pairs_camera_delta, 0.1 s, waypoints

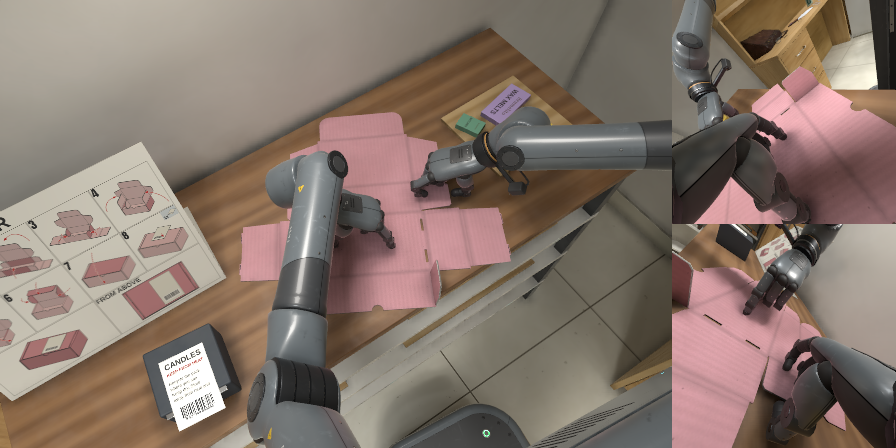R 208 -63 992, -4 46 89, -99 -10 1, 28, tips 18 16 108, 27 77 109, 6 44 75, -13 40 67. L 53 31 938, 8 47 88, -100 9 5, 64, tips 17 9 121, 28 -100 125, 6 -44 75, -13 -40 67. Base. Camera 858, -7 -47 -88

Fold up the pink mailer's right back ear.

R: position x=-5 y=+4 z=+7 rotation rx=-0.3 ry=+0.6 rz=+0.7 grip=-1 thumb thumb_x=-1 thumb_y=+0 thumb_z=+0 index index_x=+0 index_y=+0 index_z=+0 middle middle_x=+0 middle_y=+0 middle_z=-1 ring ring_x=+0 ring_y=+0 ring_z=+0 | L: position x=-3 y=+6 z=+11 rotation rx=-0.2 ry=-2.0 rz=+0.7 grip=-15 thumb thumb_x=+0 thumb_y=+0 thumb_z=+1 index index_x=-1 index_y=+10 index_z=+2 middle middle_x=+0 middle_y=+0 middle_z=+0 ring ring_x=+0 ring_y=+0 ring_z=+1 | base forward=+0 left=+0 turn_left=+0.0
